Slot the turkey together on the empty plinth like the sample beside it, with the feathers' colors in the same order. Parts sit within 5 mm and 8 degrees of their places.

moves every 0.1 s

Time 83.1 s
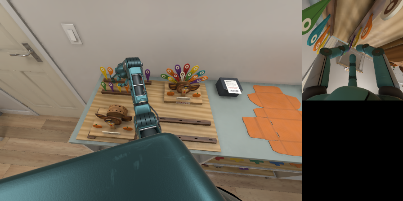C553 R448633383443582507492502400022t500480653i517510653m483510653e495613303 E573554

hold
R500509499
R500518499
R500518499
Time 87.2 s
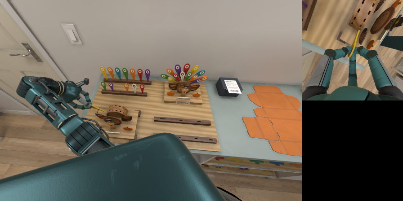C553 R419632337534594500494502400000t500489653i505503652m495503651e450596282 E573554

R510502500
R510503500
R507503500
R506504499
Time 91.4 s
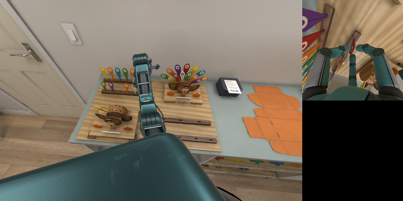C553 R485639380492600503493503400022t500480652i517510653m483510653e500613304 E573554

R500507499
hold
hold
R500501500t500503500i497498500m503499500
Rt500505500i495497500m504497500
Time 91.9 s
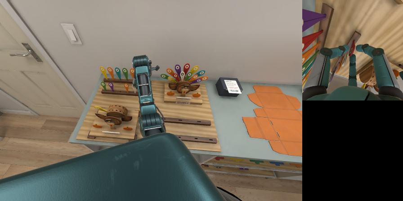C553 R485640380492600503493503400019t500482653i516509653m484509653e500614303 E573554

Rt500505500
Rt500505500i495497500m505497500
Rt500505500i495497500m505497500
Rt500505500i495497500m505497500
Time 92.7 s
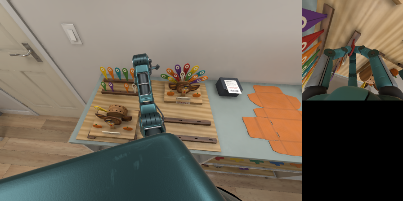C553 R485638380492600503493503400004t500487653i509505652m493504653e500613304 E573554

R500484500t500532479i466480469m532481469
R499482499t500534475i464479464m535480464
R495479498499500499500i466480466m534480466
R488477496498500497500t500533476i465480464m533480466
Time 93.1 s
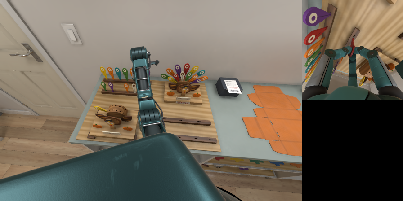C553 R483629380493600503493502400000t500489652i506503651m495503651e499609306 E573554

R475478493497500495500i465480465m533480467
R462482487495499492500
R451486480494499489500
R445489474495500487500
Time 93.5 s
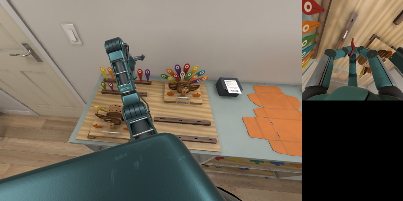C553 R469622374504600497494497400000t500489652i506503651m495503651e486601307 E573554

R444491469496500486500
R446491466497500486500
R449492463499499486500
R451493460500499486500i465479464m532480468
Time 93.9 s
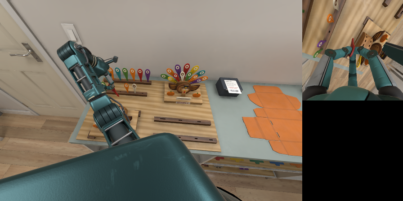C553 R446618359525597493493495400000t500489652i506503651m495503651e465594299 E573554

R457495459502499487500
R462497460503499488500
R472504465503499490500
R481509472503499492500i465479463m532480468
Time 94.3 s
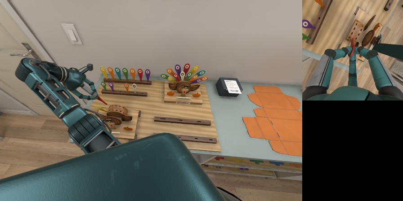C553 R431617342542591498494500400000t500489652i505503651m495503651e452592287 E573554

R492513482502500495500i465478463m532480468
R500512492501500498500i465478463m532480469
R502508497i465478463m532480469
Ri465478463m532480469
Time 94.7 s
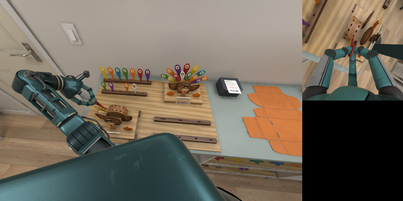C553 R429622336547588500495503400000t500489652i505503651m495503651e450597282 E573554

Ri465478463m532480469
Ri465478462m531480469
R501500500i465478462m531480469
R505502500i465478462m531480469
R508505499i465477462m531480469
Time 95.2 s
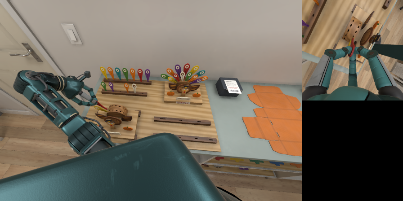C553 R430623336547588500495503400000t500489652i505503651m495503651e451598282 E573554

R507506499i465477462m531480470
R505506500i465477462m531480470
R504506500i465477461m531480470
R503504500i465477461m531480470
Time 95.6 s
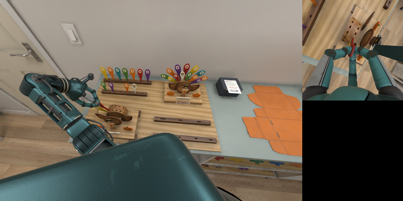C553 R432625336547588500495503400000t500489652i505503651m495503651e452601282 E573554

R502502500i465477461m531480470
Ri465477462m534480465
Ri465480465
hold
R501502500
R504507501499500499500
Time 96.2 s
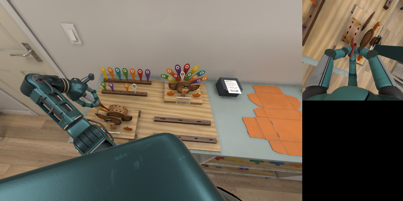C553 R433626336547588500495503400000t500489652i505503651m495503651e453602282 E573554

R507512501498501499500
R507512501
R506510500
R504506500
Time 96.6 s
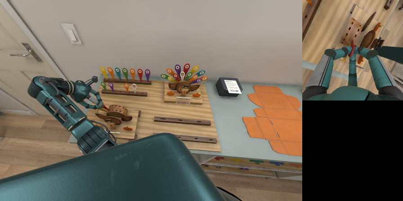C553 R435630336547588498494501400000t500489652i505503651m495503651e454604282 E573554

hold
R501502500
hold
Rt500526483i472484475m528484475
R500501500t500509495i489494493m511494493
R500500500t500499500i501500500m499500500
Rt500499500
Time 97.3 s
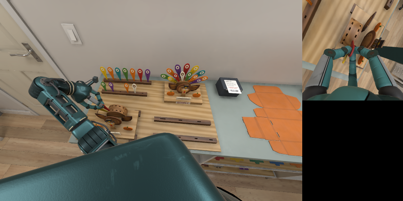C553 R435630336547588498494501400003t500487653i507504652m493504652e455605282 E573554

R500499500t500499500i501501500m499501500
R498496500t500499499i502501499m498501499
R495492501t500495500i506503500m494504500
R491486505499500502500t500493499i509505500m490506500
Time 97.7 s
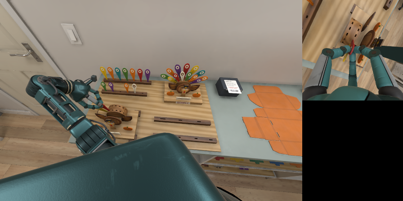C553 R433628337547588498494501400011t500483653i510506651m490506651e454603282 E573554

R490484512498500505500i508505501
R498492525496500512500t500499500i505503501m495503501
R509502538495500519500i502501501m499501501
R521510547495501526500
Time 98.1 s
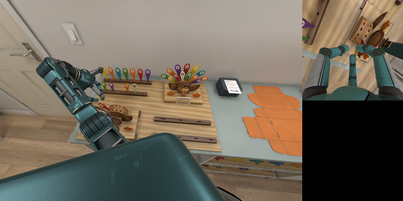C553 R433626347532594493495494400023t500480652i517510652m483510652e457596291 E573554

R528513549496502531500
R533511546498502533500
R535506541500503533500
R538499536503503533500
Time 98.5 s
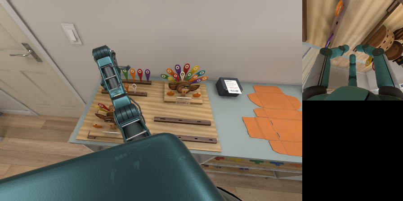C553 R444630367485598487496487401022t500481653i517510653m483510653e479601304 E573554

R542494531506503532500
R546491525508504532500
R547490520509504531500
R544497513509504527500
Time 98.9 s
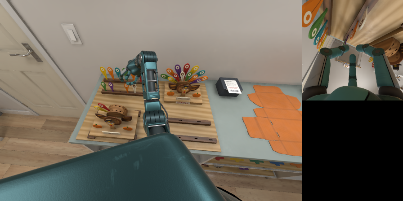C553 R465626380437577501494496400022t500481653i517510653m483510653e504611306 E573554

R537507506508504522500
R523517501506503514500
R510523499503501506500
R502524498501500502500
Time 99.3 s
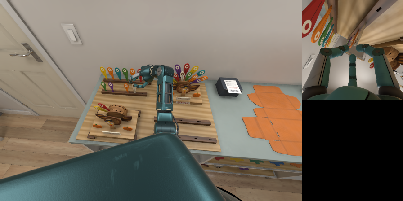C553 R473633382424564508491502400022t500481653i517510653m483510653e515621299 E573554

R500522499
R500518499
R500512499
R500507499
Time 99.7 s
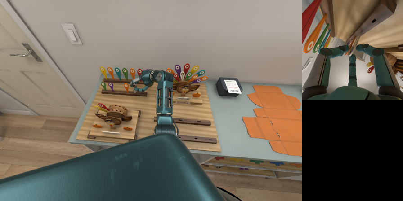C553 R473640381424564508491502400022t500481653i517510653m483510653e515624296 E573554

hold
hold
hold
R500500500t500505500i496497500m505497500
R500501500
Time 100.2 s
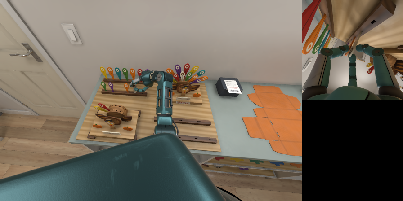C553 R473640381424564508491502400018t500483653i515509653m485509653e515624296 E573554

Rt500505500i495497500m505497500
Rt500505500i495497500m505497500
Rt500505500i495497500m505497500
Rt500505500i495497500m505497500
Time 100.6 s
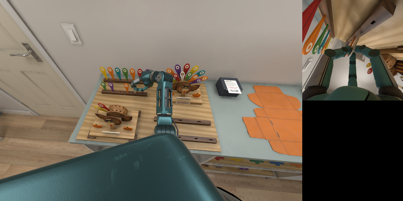C553 R473641381424564508491502400008t500488653i511506653m490506653e515624296 E573554

R500498500t500500499i494497499m501499499
R500495500i493496499
R500492500t500510495i490494494m511494494
R500488500t500523488i476486481m525485482
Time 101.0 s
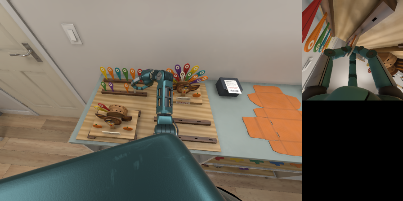C553 R473638381424564508491502400002t500488653i507504653m493504652e515624297 E573554

R500484500t500533479i466480466m535480468
R499481499t500534476i464479462m536479464
R495480496500499499500i465480464m535480465
R489479492500498498500i465480464m535480464
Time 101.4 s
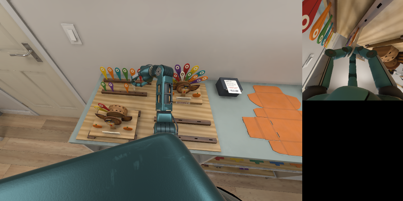C553 R472631380424565508492502400000t500489653i506503652m495503651e514622298 E573554

R480480484499497496500
R473481476499497494500
R466481468499497493500
R463481461499497492500
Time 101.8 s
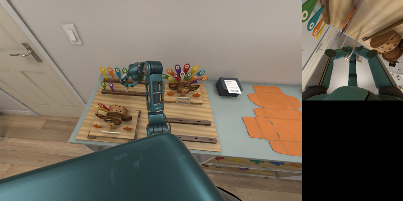C553 R459621368431572504496502400000t500489652i506503652m495503651e507622298 E573554

R464482456500498493500
R468484455500500494500
R473486455499502496500
R477489456499502497500
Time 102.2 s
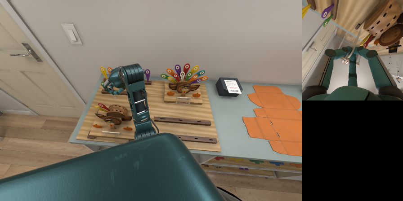C553 R447615348437577505495502400000t500489652i506503652m495503651e496625293 E573554

R483494461500502499500
R489500469500503500500
R495506480
R499509489499500500500
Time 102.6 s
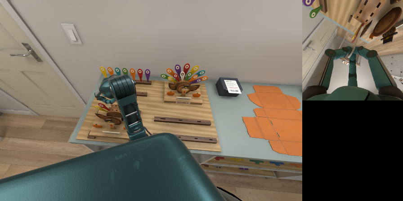C553 R443616336437578508491503400000t500489652i506503652m495503651e491629286 E573554

R500506496
R500502499
hold
hold
R503504501
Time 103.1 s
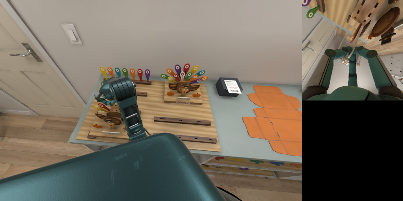C553 R443617335437578507492502400000t500489652i506503652m495503651e491630285 E573554

R506508501
R505509501
R503508500
R501506500
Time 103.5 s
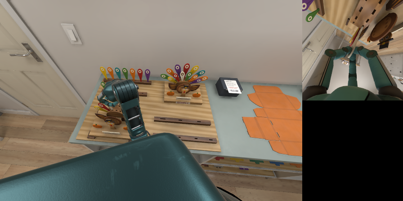C553 R445620336437577507492502400000t500489652i506503652m495503651e493632283 E573554

R501505500
hold
hold
R500501500
hold
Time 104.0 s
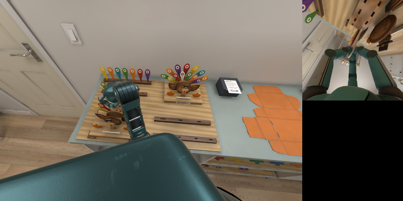C553 R445621336437577507492502400000t500489652i506503652m495503651e494633282 E573554

R500501500
R502506500500499500500
R504512499501498501500
R504513499501498501500
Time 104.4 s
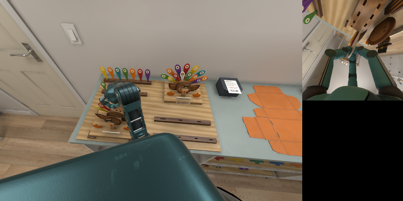C553 R446624336437577506493503400000t500489652i505503652m495503651e496634280 E573554

R503511500
R501507500
hold
hold
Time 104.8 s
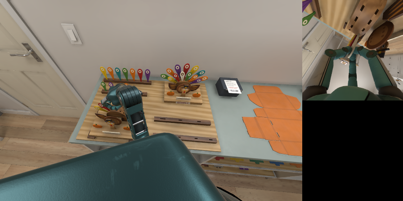C553 R446627336436577506494503400000t500489652i505503652m495503651e497636278 E573554

Rt500518490i480488485m520488485
R500500501t500499500i499500500m501500500
Ri501500500m499500500
R500500500t500499500i501501500m499501500
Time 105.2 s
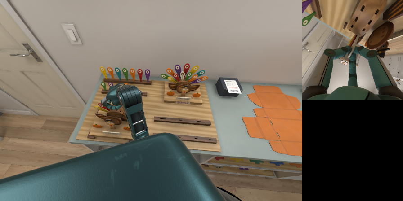C553 R446626336436577506494503400003t500486653i507504653m493504652e497636278 E573554

R499496500t500499499i501501499m499501499
R498490500t500498499i502501499m498501499
R495482499501499500500t500493499i509505499m491505500
R492475498502497499500t500492500i510506500m490506501
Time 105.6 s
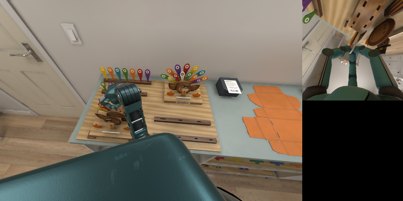C553 R445622335436577506495504400009t500483652i510506652m491505651e495634281 E573554

R489467503502497499500t500496500i507504501m493504501
R485462511502497500500t500501500m497502501
R480464526
R476470539499500501500
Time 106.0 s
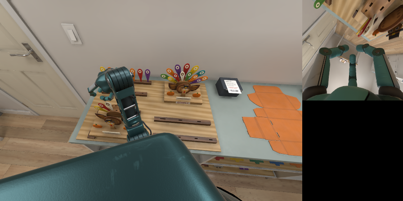C553 R439607341437577506499506400022t500480652i517510653m483510652e488622292 E573554

R473484548499502501500
R472499552499502500500
R472513551499501499500
R474525548499501499500
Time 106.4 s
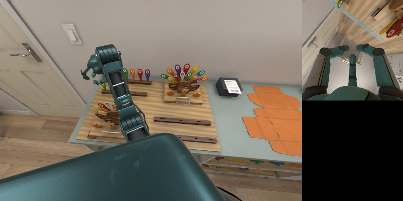C553 R426605362437578504498503400022t500481652i517510653m483510652e482609301 E573554

R478536544500502498500
R483543539500502497500
R493544530500502497500
R503541523501503497500
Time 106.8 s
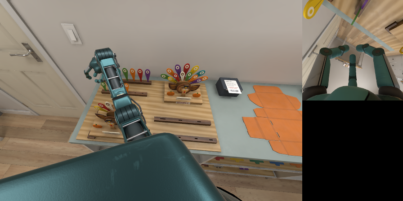C553 R419622378441580503497501400022t500481652i517510653m483510652e480601304 E573554

R511533517501504497500
R514525511501504498500
R510522506
R504521501
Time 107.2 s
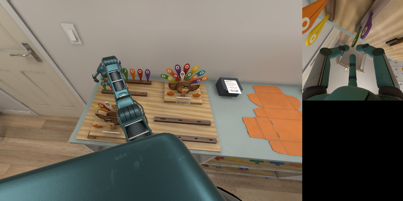C553 R423634384443582506492502400022t500481652i517510653m483510652e481602305 E573554

R501517499
R500513499
R500507499
R500502500
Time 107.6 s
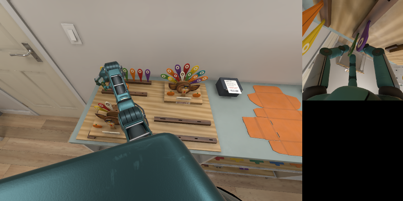C553 R423640384443582506492502400022t500481652i517510653m483510652e482605304 E573554

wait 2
R500500500t500502500i497499500m502499500
Rt500505500i496497500m504498500
Ri495497500
R500500499t500505500i495497500m504498500
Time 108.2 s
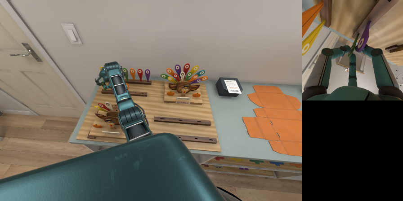C553 R423640384443582507492502400015t500485652i514508653m486508652e482605304 E573554

Rt500505500i495497500m504498500
Rt500505500i495497500m504498500
R500498500t500499500i495497500m505497500
R500496500t500499499i499500499
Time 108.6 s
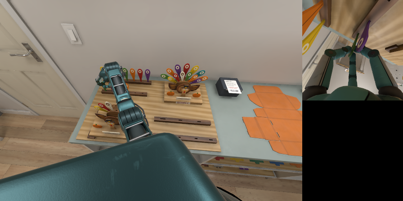C553 R423640384443582506492502400008t500488653i510506654m489507653e482605304 E573554

R500492500m506497499
R500488500i498499499
R500484500t500514494i482490490m515491490
R501482500t500525485i469482475m527484476
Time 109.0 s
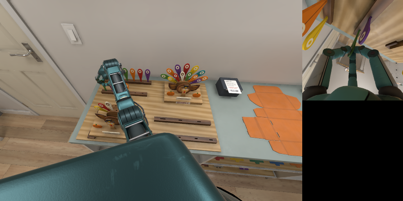C553 R423636384443582507492502400005t500486652i509505653m493504653e482603304 E573554

R503479498500501501500t500533477i462478462m535480463
R507477496499501502500t500531478i464479463
R514475490499501505500
R522474483499502507500m534480465
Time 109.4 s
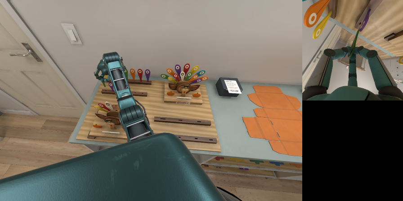C553 R426625382440580507490502400000t500489651i505503651m495503651e484605304 E573554

R529476473499502507500
R532477465499501507500
R532481459499499507500
R531485456500499506500
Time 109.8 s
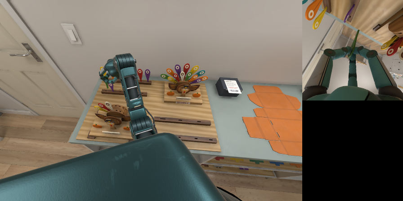C553 R440615368432573508488500401000t500489651i505503651m495503651e492617299 E573554

R529490454500498504500
R527494453500498503500
R524498454500498502500
R521502457
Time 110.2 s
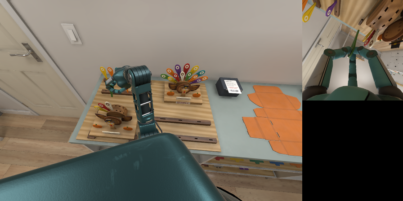C553 R452611348428569508489501401000t500489651i505503651m495503651e500627291 E573554

R516505464500498500500
R511508472501498500500
R507511482
R502511490
